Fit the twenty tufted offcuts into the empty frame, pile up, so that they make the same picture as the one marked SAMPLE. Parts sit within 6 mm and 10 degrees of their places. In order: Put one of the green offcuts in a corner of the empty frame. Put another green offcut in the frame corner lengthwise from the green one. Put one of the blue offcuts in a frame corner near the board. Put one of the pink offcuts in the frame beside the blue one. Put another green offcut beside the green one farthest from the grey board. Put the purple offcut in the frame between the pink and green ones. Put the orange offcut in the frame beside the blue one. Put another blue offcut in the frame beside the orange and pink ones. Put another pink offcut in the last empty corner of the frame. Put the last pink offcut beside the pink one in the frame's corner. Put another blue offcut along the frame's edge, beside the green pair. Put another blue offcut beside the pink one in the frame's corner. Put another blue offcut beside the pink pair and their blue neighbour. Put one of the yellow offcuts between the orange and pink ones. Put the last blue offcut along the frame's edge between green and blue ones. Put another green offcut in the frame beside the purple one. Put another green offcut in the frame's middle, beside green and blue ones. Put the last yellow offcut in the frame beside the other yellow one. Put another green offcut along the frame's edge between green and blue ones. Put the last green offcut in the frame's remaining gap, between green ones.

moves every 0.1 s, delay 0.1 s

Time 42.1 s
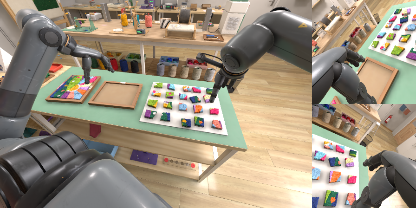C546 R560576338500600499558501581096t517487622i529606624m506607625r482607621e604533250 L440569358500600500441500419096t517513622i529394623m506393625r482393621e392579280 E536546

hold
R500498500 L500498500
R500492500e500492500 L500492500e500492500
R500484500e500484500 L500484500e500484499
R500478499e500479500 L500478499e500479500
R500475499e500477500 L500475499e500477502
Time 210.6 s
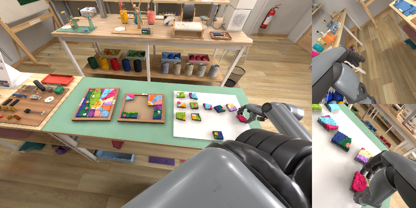C550 R633651344500600499489501599043t517518623i526577625m506578625r487540564e608585239 L343581259500600500599500514096t517513622i529394623m506393625r482393621e388530172 E469550

R496486501t501510499r500500497
R489485502m500495499r500500497
R479486505500501500500e496504496
R468487508r500501497e490514498
R458490511500501500500e490516500
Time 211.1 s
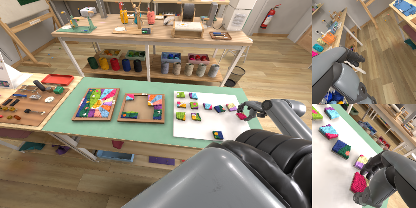C550 R628644346500600499490501600042t517517624i526576625m506576625r487540560e607585238 L343581259500600500599500514096t517513622i529394623m506393625r482393621e388530172 E469550

R449496513500502500500
R444500515r500501499
R443500515500501501500
R443500515500502501500
R443500515500502500500
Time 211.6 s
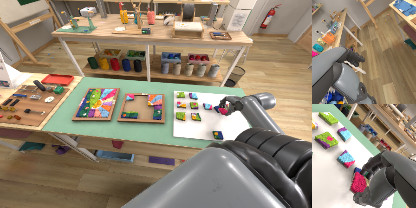C550 R600642353500600499493501600042t517517624i526576625m506576625r487542557e602594240 L343581259500600500599500514096t517513622i529394623m506393625r482393621e388530172 E469550

R443500514500501500500
R443500514500501500500
R443500515500502500500
R443500515
R443500515500501500500
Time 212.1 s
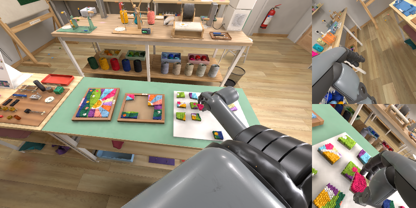C550 R568642361500600499497501600042t517517624i526576625m506576625r487542557e595605252 L343581259500600500599500514096t517513622i529394623m506393625r482393621e388530172 E469550

R443500515500502500500
R444500515500502501500
R444500514500501501500
R443500514500501500500
R443500515500502500500
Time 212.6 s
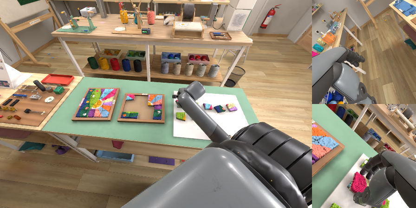C550 R536642369500600499499501600042t517517624i526576625m506576625r487542557e581614270 L343581259500600500599500514096t517513622i529394623m506393625r482393621e388530172 E469550

R444500515
R444500515500501500500
R443500515500502500500
R443499514501502501500
R444499514501502501500
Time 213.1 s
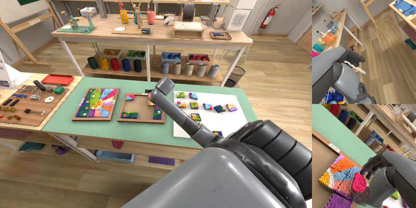C550 R505642378501600499503501600042t517517624i526576625m506576625r487542557e560617288 L343581259500600500599500514096t517513622i529394623m506393625r482393621e388530172 E469550

R444500515
R447501514500501500500
R455502511500501500500
R465504509500502500500
R476505506
